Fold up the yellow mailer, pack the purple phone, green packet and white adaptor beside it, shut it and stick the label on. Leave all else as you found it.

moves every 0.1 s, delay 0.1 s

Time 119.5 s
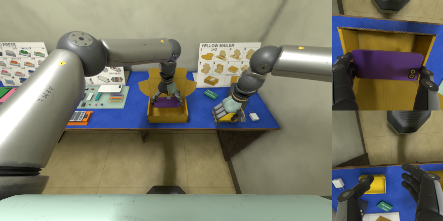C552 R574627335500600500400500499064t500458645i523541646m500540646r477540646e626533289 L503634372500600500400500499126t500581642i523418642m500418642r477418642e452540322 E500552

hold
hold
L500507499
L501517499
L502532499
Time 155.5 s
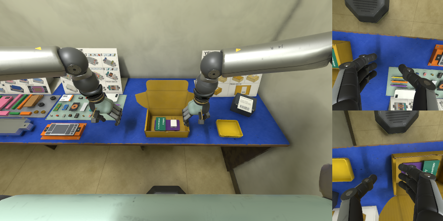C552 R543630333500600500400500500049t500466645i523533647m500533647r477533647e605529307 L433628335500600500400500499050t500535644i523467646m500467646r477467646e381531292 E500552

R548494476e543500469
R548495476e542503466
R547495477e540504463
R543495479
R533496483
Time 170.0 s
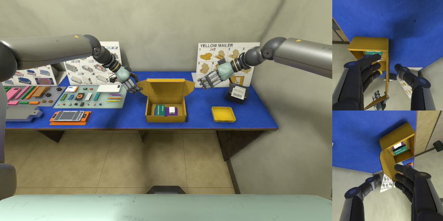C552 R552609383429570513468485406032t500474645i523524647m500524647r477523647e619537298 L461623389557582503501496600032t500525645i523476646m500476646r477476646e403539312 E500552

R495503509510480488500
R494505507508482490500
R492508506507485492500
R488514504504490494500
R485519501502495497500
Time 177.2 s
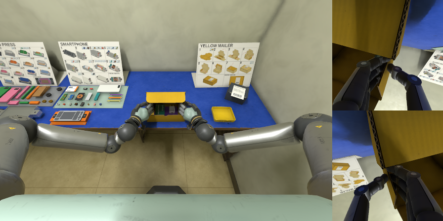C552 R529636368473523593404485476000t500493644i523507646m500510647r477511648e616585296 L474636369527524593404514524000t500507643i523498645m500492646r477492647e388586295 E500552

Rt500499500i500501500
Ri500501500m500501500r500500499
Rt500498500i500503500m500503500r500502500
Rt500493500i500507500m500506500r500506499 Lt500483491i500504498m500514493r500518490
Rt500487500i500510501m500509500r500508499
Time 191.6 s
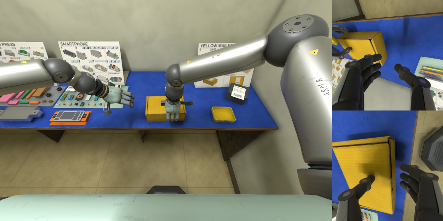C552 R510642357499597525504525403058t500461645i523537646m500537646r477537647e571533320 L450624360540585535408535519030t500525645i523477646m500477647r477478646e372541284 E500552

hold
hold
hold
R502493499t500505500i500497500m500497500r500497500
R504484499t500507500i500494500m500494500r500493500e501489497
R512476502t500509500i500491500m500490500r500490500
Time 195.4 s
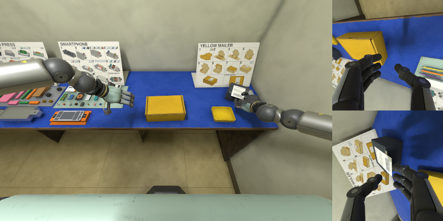C552 R615635377511550586475585453024t500478645i523520646m500520647r477520646e645557259 L450624360540585535408535519030t500525645i523477646m500477647r477478646e371541284 E500552

R500500500
R500502503
R501505508
R503509512
R502511515e494510515
R503511516
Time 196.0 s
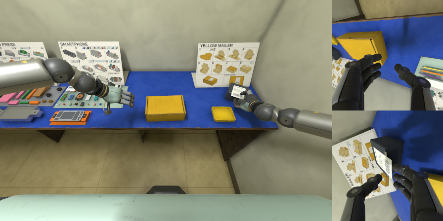C552 R616638381511550586475585453024t500478645i523520646m500520647r477520646e643559265 L450624360540585535408535519030t500525645i523477646m500477647r477478646e371541284 E500552

R503510513
R501505509
R500503504
R500500501
hold
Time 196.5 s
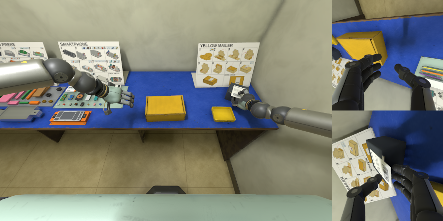C552 R617642387511550586475585453024t500478645i523520646m500520647r477520646e641561269 L450624360540585535408535519030t500525645i523477646m500477647r477478646e371541284 E500552

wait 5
Rt500508498m500494498
Rm500493498
R500499499t500508498m500493498
Rt500508498m500494498
Rt500507499m500494498
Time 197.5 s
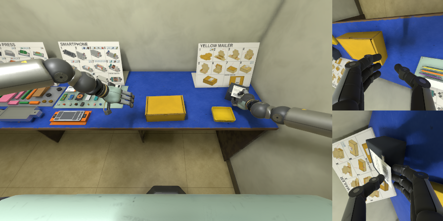C552 R617642387511550586475585453010t500486643i523520646m500513645r477520646e641561269 L450624360540585535408535519030t500525645i523477646m500477647r477478646e371541284 E500552

Rt500507499m500495498
Rt500507499m500495499
Rt500507498m500495499
Rt500507498
Rt500507498m500495498
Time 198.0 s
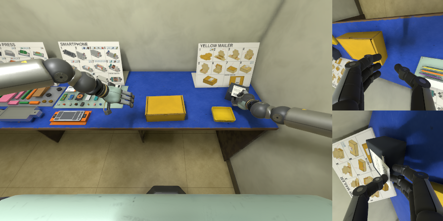C552 R617642387511550586475585453000t500493643i523520646m500509644r477520646e641561269 L450624360540585535408535519030t500525645i523477646m500477647r477478646e371541284 E500552

hold
hold
R500497498m500494497 Lt500499500i500501500m500502500r500501500
R499494497 Lt500496500i500505500m500505500r500504500
R498489496t500505498
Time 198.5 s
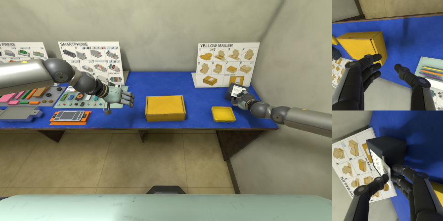C552 R617642387511550586475585453000t500494643i523520646m500510644r477520646e641561268 L450624360540585535408535519029t500524645i523478646m500478647r477478646e371541284 E500552

R497482493 Lt500496500i500505500m500505500r500504500
R495474490 Lt500496500i500504500m500504500r500504500
R494469490 Lt500496500r500504500
R487469491500499500500 Lt500498500i500501500r500501500
R479472491499498500500 Lt500492498i500504499m500505499r500504499
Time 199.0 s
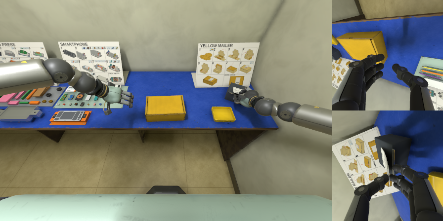C552 R614630383511550586475585453000t500495643i523520646m500509644r477520646e644558261 L450624360540585535408535519017t500519645i523484646m500484647r477484646e371541284 E500552

R466477490499495500500 Lt500498500i500501500m500501500r500501500
R454481489499493500500 Lt500496499i500502500m500502500r500502500
R446485488498492500500e497494514 Lt500501501i500499501m500498501r500499501
R444486489498491500500e493492519 Lm500498500
R442490490499491500500e492494524 L501499501500501501500i500499500
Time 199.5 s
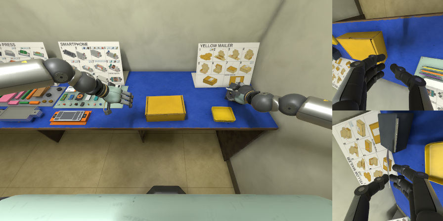C552 R592620378501552585481584449000t500495643i523520646m500509644r477520646e643555264 L450624360540585535408535519012t500515644i523486647m500486647r477485647e371541284 E500552

R443496489499491500500e490497526 L504499503501503502500
R442499490499491500500e486499530 L510498508502508506500
R442500490500492500500e484499534 L515497512503513509500
R443501490500492501500e483501534 L520497516503517512500
R443501490500491501500e480500534 L523497518503519513500
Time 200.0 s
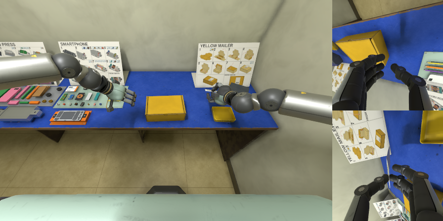C552 R561618373488553584489583445000t500495643i523520646m500509644r477520646e636554280 L455623365536588533409525534014t500516645i523485646m500485646r477485647e380536294 E500552

R442501489500491500500e475502535 L524497519503520513500
R444500490501492500500e473502535 L523496519503520513500
R442501489501492501500e471503536 L523495519502520513500
R443501489501491501500e469504532 L523496518502521512500
R446501490502492501500e468504530 L524497518501521511500
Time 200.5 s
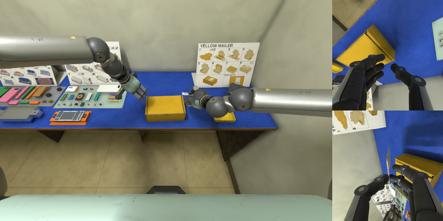C552 R529619367474553581497583445000t500495643i523520646m500509644r477520646e621555298 L468622375524594525425502567014t500516645i523485646m500485646r477485647e402528309 E500552

R450500491502493501500e469505527 L525499517501521512500
R461500493501494500500 L527500515500521512500
R474499494501496500500 L529502513500521512500
R488499496 L530502513499521511500
L529502513498521511500
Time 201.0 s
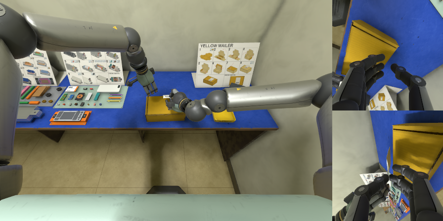C552 R508620364465550579502585447000t500495643i523520646m500509644r477520646e610557308 L482623384512598517459489591014t500516645i523485646m500485646r477485647e432525317 E500552

L529502513498521511500e563516508
L527503512498519510500e559524505
L520502508498514507500e549523502
L512500504499509504500
L505500501500505502500
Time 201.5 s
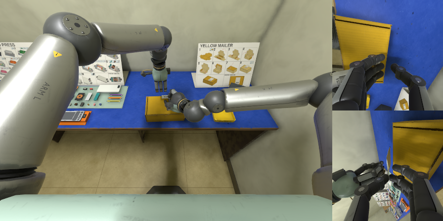C552 R507620364465550579502585447000t500495643i523520646m500509644r477520646e609557307 L495624390500599510492490599014t500516645i523485646m500485646r477485647e457533319 E500552

hold
L498499499
hold
hold
R500502499
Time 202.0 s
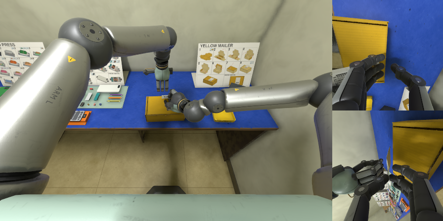C552 R508620364465550579502585447000t500495643i523520646m500509644r477520646e609557308 L496624391499599511495489599014t500516645i523485646m500485646r477485647e459534319 E500552

R499505499
R498509499
R497512499 L499500498
R498513498 L504505496
R499513497 L509512493
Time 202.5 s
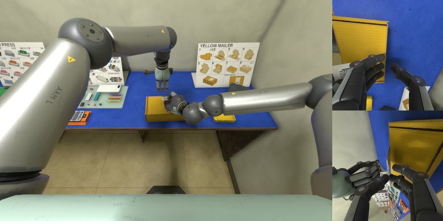C552 R507625364465550579502585447000t500495643i523520646m500509644r477520646e609560308 L497625391499599511495489599014t500516645i523485646m500485646r477485647e460534319 E500552

R499512497 L513520491e509520502
R499511497 L514524492e511525502
R499510497 L509524494
R499509497 L503520497
R499507497 L500515498
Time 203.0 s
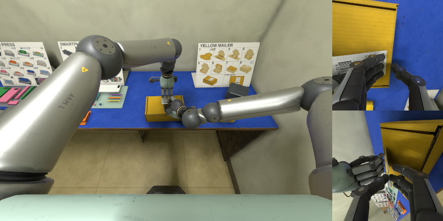C552 R507631363465550579502585447000t500495643i523520646m500509644r477520646e607562308 L502637388499599510495489599014t500516645i523485646m500485646r477485647e463543320 E500552

R499504497 L499511497
L498507498
L498508498
hold
Li500499501m500499501
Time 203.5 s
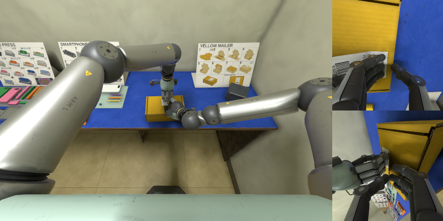C552 R507633363466550579502585447000t500495643i523520646m500510644r477520646e607563309 L502639389500599511495489599013t500516645i523486646m500486645r477487645e463545321 E500552

hold
Lm500498502r500497502
Rt500503499m500495498 Li500498502
Rt500501500m500498499 Lr500496502
Rt500499500m500501500 Li500497502r500496502
Ri500501500r500501500
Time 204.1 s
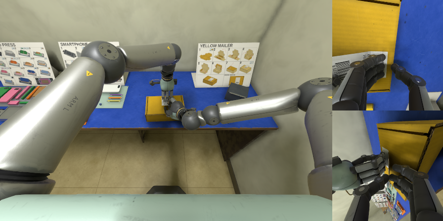C552 R507633363465550579502585447000t500495643i523520646m500511644r477520646e607563309 L502639389499599510495490599013t500516645i523486646m500486646r477487646e463545321 E500552

Rt500499500i500502500m500501500r500502500 Lm500497502r500495502
Rt500498500m500501500
Rt500496500i500504500m500503500r500504500
Rt500490501i500507500m500508500r500507500 Li500496501m500497502
Rt500484501i500507500m500513501r500508500 Lr500495502
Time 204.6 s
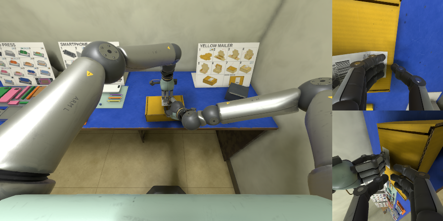C552 R507633363465550579502585447008t500491643i523524647m500516645r477524646e607563309 L502639389499599510495489599013t500516645i523486646m500486646r477486646e463545321 E500552

Rt500486501m500513501r500505500 Li500496502r500495503
Rt500490501i500501500m500511501r500501500 Lm500497502r500494503
R499500500t500494501i500499500r500499500 Lm500496502
Ri500498500r500498500
Ri500497500r500497500
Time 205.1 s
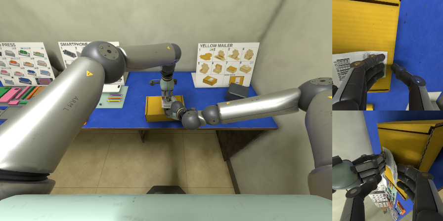C552 R507633363465550579502585447036t500477645i523527647m500530646r477528646e607563309 L502639389499599511495489599013t500516645i523485647m500485647r477486647e463545321 E500552

Ri500497500m500500501r500497500 L498506498
R499499499i500497500m500499501
R500499497m500498501 Li500497501r500494502
R501498496i500498500m500497500
R501498494m500497500
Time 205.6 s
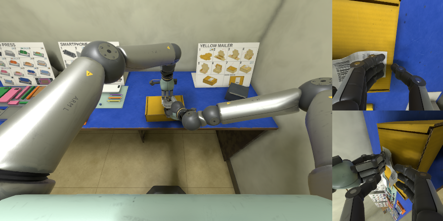C552 R507632362465550579502585447035t500476645i523524647m500529648r477526646e607563309 L502639389500599511495489599014t500516645i523485647m500485647r477485647e463545321 E500552

R503497490m500497499
R505495485m500496498r500499500 L498506497
R511493479498498500500r500498500 L498507494
R519491477496496500500m500496497r500498500e527487482 L498507490m500499501
R532490484494494501500m500498498e540480470 L499507484i500501499
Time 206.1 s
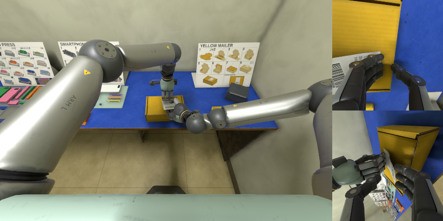C552 R513630355463552577504584445031t500476645i523523647m500524646r477524646e614560304 L502639387500599511495489599013t500516645i523484647m500486647r477485647e461544321 E500552

R543490492492492501500m500499500e547477458 L499506478m500497501r500495502
R549491495490490501500e548479449 L499506475
R548492496489489502500m500499501e541484447 L499505474m500494502
R536493497492491502500e526489461 L499505473r500492503
R523495499495495501500 L499505474m500493502
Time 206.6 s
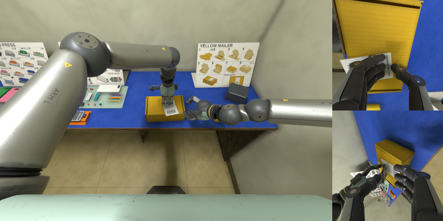C552 R535626352450561561511575434030t500476645i523523647m500523646r477523646e636551279 L503640376499599511495489599011t500516645i523486646m500488646r477487646e451540322 E500552

R510498500497498500500 L498505476i500498501m500492502r500491503
R503500500499499500500 L498505477m500492502r500490503
L499505481m500492502r500489503
L499504486i500497502m500492503
R499499499 L499504491
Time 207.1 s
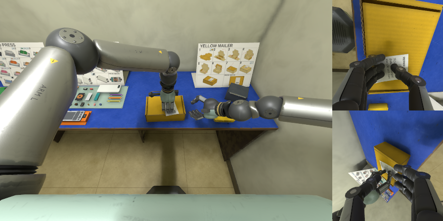C552 R538625352448562559512573433029t500476645i523523647m500523647r477523646e638550276 L503640367499599511495489599013t500516645i523485646m500485646r477486646e447539322 E500552

Lr500490503
hold
Lr500491503
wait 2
Li500496501
R498500500
hold
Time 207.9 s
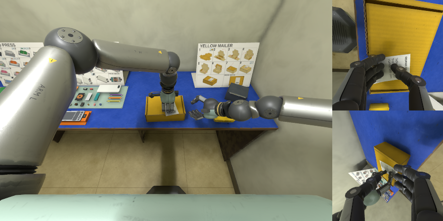C552 R538625352448562559512573433029t500476645i523523647m500523647r477523646e637550276 L503640367499599511495489599014t500516645i523485647m500485647r477485646e447539322 E500552

Li500497501
hold
Li500499500
R501499499t500496500i500503500m500503500r500503500 L499503496t500504500i500495500m500489502r500487503
R504498499t500493500i500507500m500507500r500506500 L499500496t500507500i500491500m500485502r500483503
R508496499499499500500t500490500i500510500m500510500r500509500 L496493496500500499500t500510500i500489500m500480501r500478502
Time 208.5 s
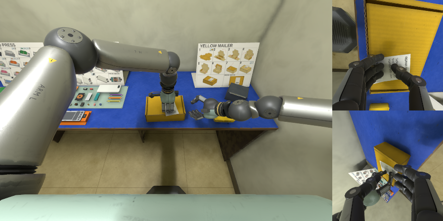C552 R539625352448563559512573433035t500473645i523525647m500526647r477526646e638550275 L503640366499599511495489599021t500519645i523480647m500480647r477481647e447538322 E500552

R513494499498498501500 L490486496501499498500t500512500i500490500m500479500r500475501
R516492499498498501500 L479481495502498495500t500512500i500491500m500487499r500482499
R518492498498498500500 L466479493503496491500t500510500i500493500m500498499r500498498
R518492499498498500500 L455479492504494488500t500506500m500504499r500506499
R517492499498497501500 L450480490504493486500r500508499
